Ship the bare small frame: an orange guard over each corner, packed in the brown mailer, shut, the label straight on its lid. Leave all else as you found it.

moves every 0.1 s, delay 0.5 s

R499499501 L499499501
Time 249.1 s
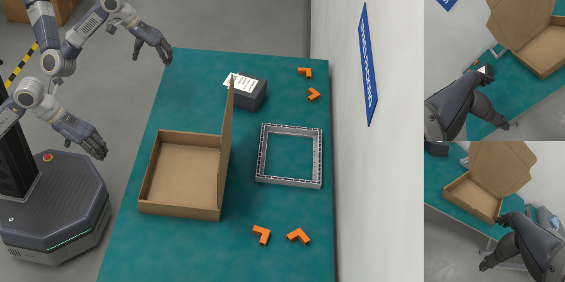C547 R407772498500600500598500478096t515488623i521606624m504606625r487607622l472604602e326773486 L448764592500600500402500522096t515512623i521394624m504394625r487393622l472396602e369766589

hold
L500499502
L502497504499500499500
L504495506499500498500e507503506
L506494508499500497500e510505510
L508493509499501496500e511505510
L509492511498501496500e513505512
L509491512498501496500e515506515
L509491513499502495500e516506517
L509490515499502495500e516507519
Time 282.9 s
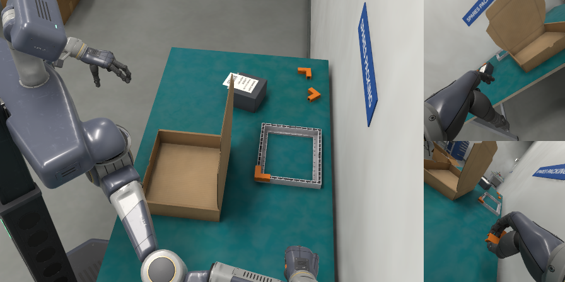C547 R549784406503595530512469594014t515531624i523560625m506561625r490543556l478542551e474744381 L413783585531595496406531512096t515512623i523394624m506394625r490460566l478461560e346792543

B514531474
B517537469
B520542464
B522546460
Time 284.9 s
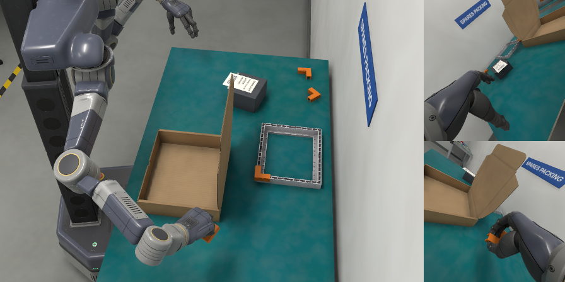C547 R490784435520595524562469572014t515531624i523560625m506561625r490543556l478542551e415744451 L474783659524595480428531562096t515512623i523394624m506394625r490460566l478461560e393792657

B514531473
B511524479
B508518484
B505512490
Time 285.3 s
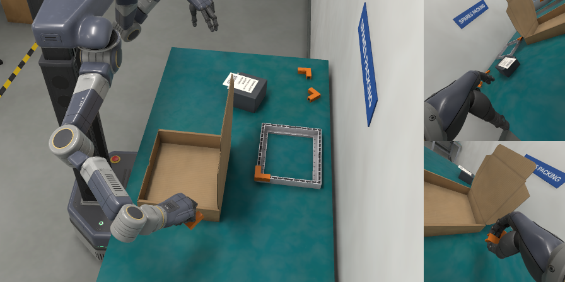C547 R478784447523595520572469563014t515531624i523560625m506561625r490543556l478542551e405744477 L496783671520595477437531572096t515512623i523394624m506394625r490460566l478461560e418792684

B502506495
hold
hold
hold
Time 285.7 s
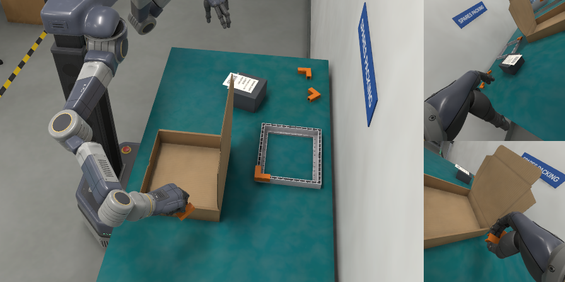C547 R474784453524595519575470558014t515531624i523560625m506561625r490543556l478542551e403744487 L506783676519595475442531575096t515512623i523394624m506394625r490460566l478461560e427792692

hold
hold
hold
hold
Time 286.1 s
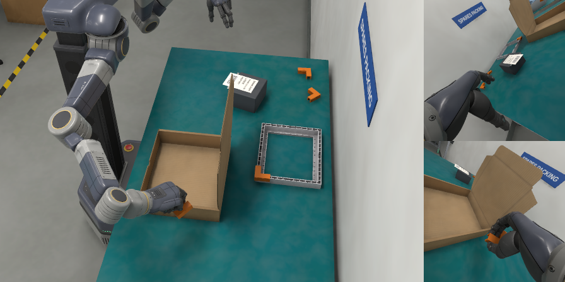C547 R473784454524595519576469557014t515531624i523560625m506561625r490543556l478542551e402744490 L508783676519595475443531576096t515512623i523394624m506394625r490460566l478461560e431792695

hold
hold
Re504509501
Re507516503
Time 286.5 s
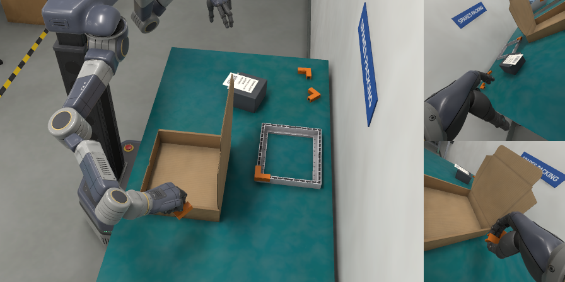C547 R473784454524595519576469557014t515531624i523560625m506561625r490543556l478542551e403744490 L508783676518595475443531576096t515512623i523394624m506394625r490460566l478461560e431792695

Re509517503
Re509516504
Re510515504
Re511513503
Re512512503
Re513511503
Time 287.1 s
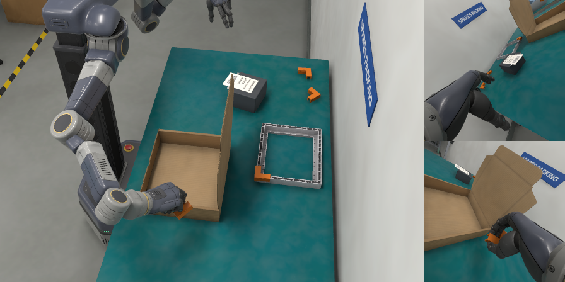C547 R473784454524595519576469557014t515531624i523560625m506561625r490543556l478542551e404747491 L508783676519595475443531576096t515512623i523394624m506394625r490460566l478461560e431792695

hold
hold
hold
hold
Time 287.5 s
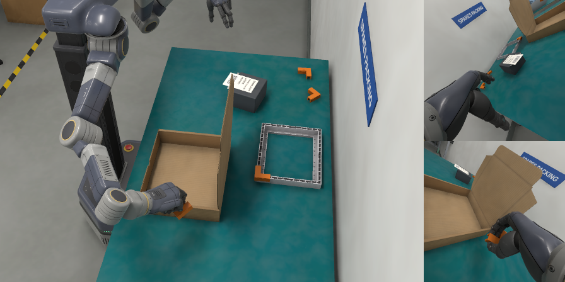C547 R473784454524595519576469557014t515531624i523560625m506561625r490543556l478542551e409754492 L508783676519595475443531576096t515512623i523394624m506394625r490460566l478461560e431792695

R500495517499504502500 L505501499500499500500t500497501i501506501m500503500e505502498
R501491534498508504500 L510503496500497501500t500489501i501515501m500512500e510504495
R502488546498510504500t501516495i500492497m499491496 L514504495501496501500t500488501i500514501e510503496
R503487552499512504500 L516504494501495501500t500487500i500512500m500512500
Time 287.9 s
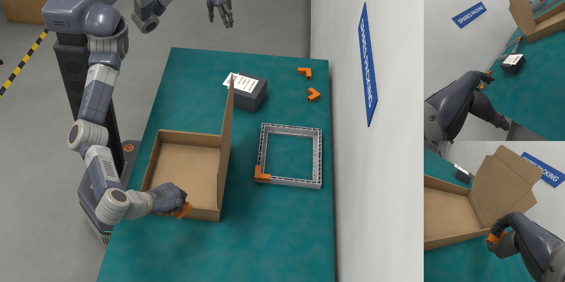C547 R473784454524595519576469557014t515531624i523560625m506561625r490543556l478542551e412757493 L508783676519595475443531576096t515512623i523394624m506394625r490460566l478461560e431792695

R504487555499513505500 L518505493501494502500t500489500i500511500m500512500
R506488555499513505500 L520505492501494502500t500487500i500511500m500512500
R507489555499512504500 L521505491501494501500t500486500i500511500m500512500
R509490555500512503500e509524525 L521506491501494501500t500488500i500512500m500512500
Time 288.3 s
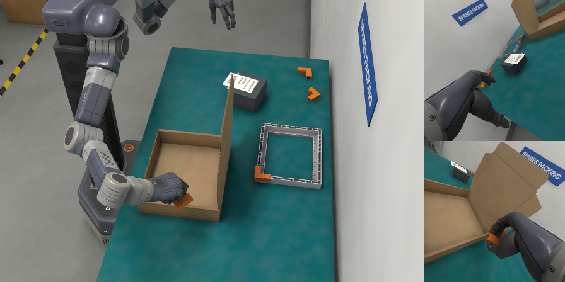C547 R473781466521597514583474549014t515531624i524560625m506560625r490543556l478542551e404767501 L512784674518596477440529574082t515503625i524408626m506403625r490460566l478461560e434793694

R510492554500513503500e514523524 L520506492501494502500t500490500i500505500m500512500
R511494554500513503500e512517519 L520505492501494502500t500492500i500506500m500505500
R512495554500513503500e510512514 L520505491501494501500t500498500m500505500
R513496553500513503500 L520505491501494501500t500497500
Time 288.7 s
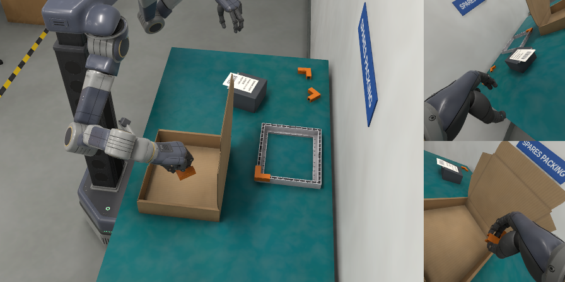C547 R476777490516598508593482532014t515531624i525560625m505560625r490543556l478542551e401779513 L521787670517596480433526569054t515488624i524420626m506417625r490460566l478461560e438792695

R515498553501513502500 L520505491501494501500t500498499i500503499m500503499
R516500552501514502500 L521505491501494501500t500499500i500501500m500501500
R518502551501514501500 L521506491501494502500t500498500i500502500m500502500
R519503550501514501500e535496490 L520505491501494502500t500494499i500503499m500503499r500500498l500499498
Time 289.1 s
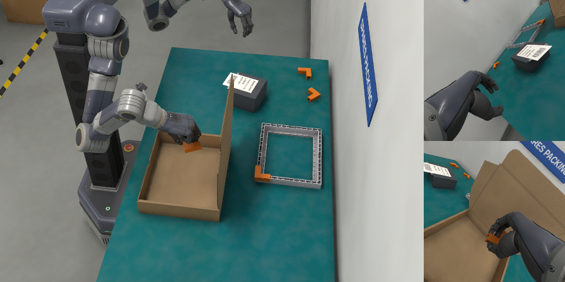C547 R481774510513599505598486515014t515531624i525560625m505560625r490543556l478542551e405786521 L529789667515597483427523564036t515478624i524428626m506427625r490460566l478461560e442791697

R520505548501514500500e543491487 L520505491501494501500t500499500i500499500m501500500r500499500l501500500
R521507546501515500500e552492494 L519505491501494501500t500501500r500500501
R523510545502516499500e557493506 L519505491501494501500m500498501r500500501
R526512545502516499500e555494516 L520505492501494501500
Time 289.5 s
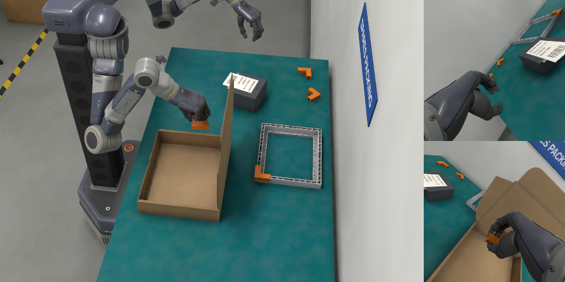C547 R489774536510599503599490492014t515531624i525560625m505560625r490543556l478542551e416789523 L540792662514598486420519556031t515477624i524431625m506430625r490460566l478461560e450789699

R524513538501514499500e544495519 L518504493501495501500
R520512528501512498500e530498518 L513503494500496501500
R517511521501511498500e510514538 L510502495500497501500
R517512519501511499500e500520548 L511502494501496501500
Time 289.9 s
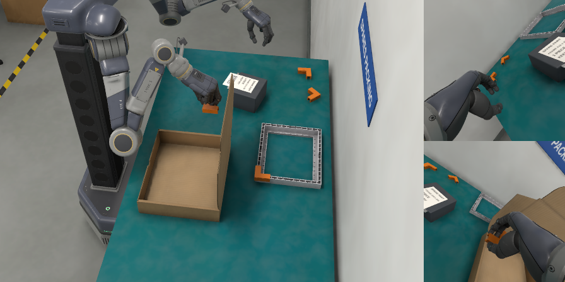C547 R498777555510600502596491473014t515531624i525560625m505560625r490543556l478542551e432787519 L548794659513599489415517550029t515475624i524431625m507431625r490460566l479461560e456787700

R521519519501514499500e505510536 L515503493501495501500
R527522517501517499500 L519505491501495501500
R529522510502518499500 L521505490501494501500
R528521503502519499500 L521505490501494502500
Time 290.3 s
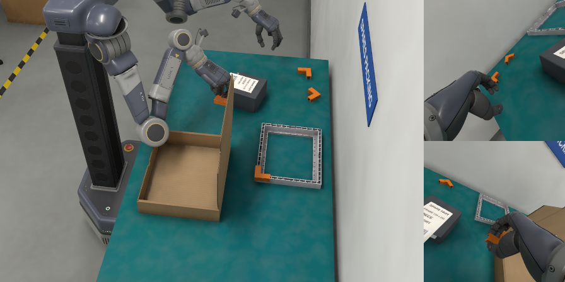C547 R510783571512599501587490451014t515531624i525560625m505560625r490543556l478542551e452787532 L556797655510599491411514543031t515476624i524430625m506430625r490460566l479461560e464784700

R525518498501519500500 L520505490501494502500e521488496
R523515494501518501500 L520504491501494501500
R522512491502518501500 L520505491501494501500
R521510489502519501500 L520505491501494502500
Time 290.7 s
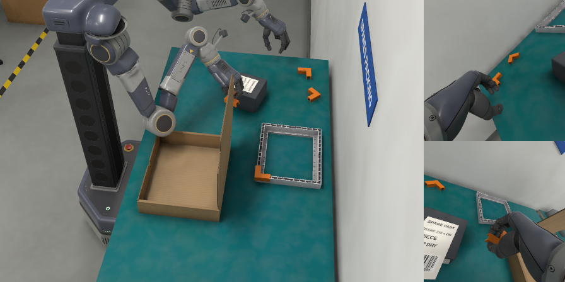C547 R521793578513599500572490431014t515531624i525560625m505560625r490543556l478542551e457789544 L565799652509599493407511536031t515476624i524430625m506430625r490460566l479461560e472781698

R520508488502519502500 L521504490502494501500
R520507488502518502500 L521505490502494501500
R519505488501518502500e517487515 L519505491501494502500
R518503489501518502500e517486517 L519504491501495501500
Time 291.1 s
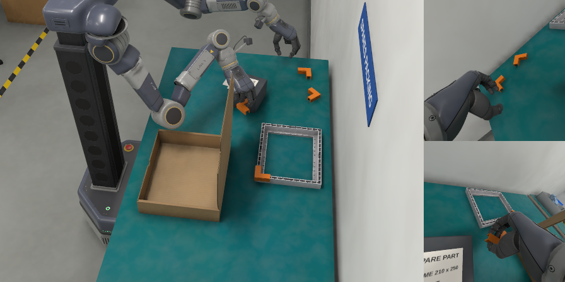C547 R531800576511599498552492415014t515531624i525560625m505560625r490543556l478542551e463786548 L573801649507600495404508528031t515476624i524430625m506430625r490460566l479461560e479777696

R517502490502518503500 L517504492501495501500
R517502489502518503500 L515504493501495501500
R516502489501517502500 L514503493501496501500
R513505491501515502500 L513502494501496501500
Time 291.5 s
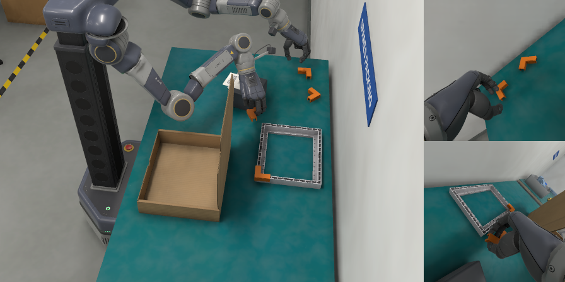C547 R542804570507600498522496402014t515531624i525560625m505560625r490543556l478542551e472780554 L584805644503600498402503518031t515476624i524430625m506430625r490460566l479461560e490771689

R507511495501510501500 L511502495500496501500
R502515498501504500500 L509501496500497500500
R499510498 L504500497
R499503499500500500500
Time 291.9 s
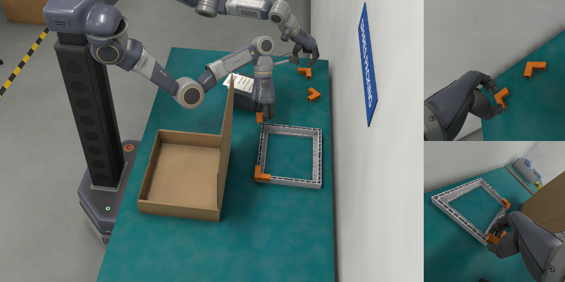C547 R549805566502600499497499400014t515531624i525560625m505560625r490543556l478542551e479773559 L591807641501600499401501512031t515476624i524430625m506430625r490460566l479461560e495767684

hold
hold
hold
hold
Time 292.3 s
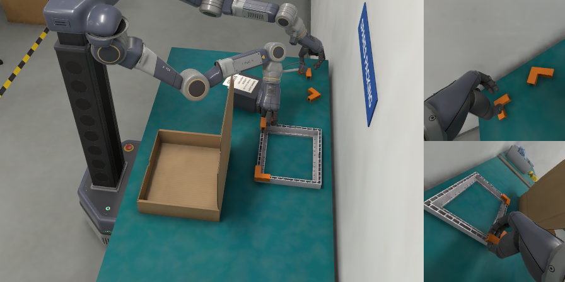C547 R552810565500600500485500401014t515531624i525560625m505560625r490543556l478542551e483768563 L596808639500600500400500507031t515476624i524430625m506430625r490460566l479461560e499763679

R498499498
R498499497 L498499499
hold
hold
hold
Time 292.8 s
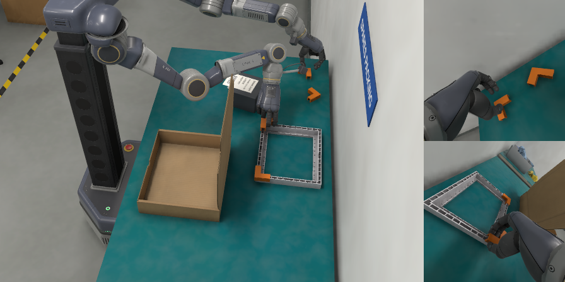C547 R552810565500600500485500401014t515531624i525560625m505560625r490543556l478542551e483768563 L596808639500600500400500507031t515476624i524430625m506430625r490460566l479461560e500763678

L499507500
R499500500t502516495i498492497m500491496 L499515499
R499501501 L499518499
R500501501 L500516500
L499514500
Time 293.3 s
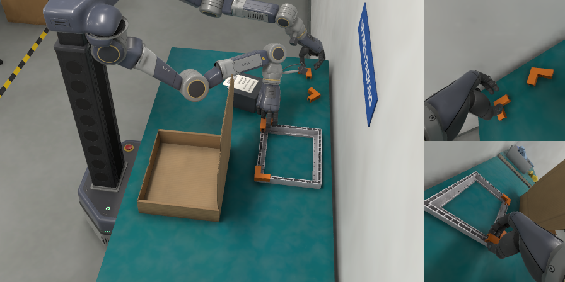C547 R552810564500600500485500401014t515531624i525560625m505560625r490543556l478542551e483768563 L595808639500600500400500507031t515476624i524430625m506430625r490460566l479461560e500763678

R499500500 L498510499
R499500500 L498505500
hold
L499499500
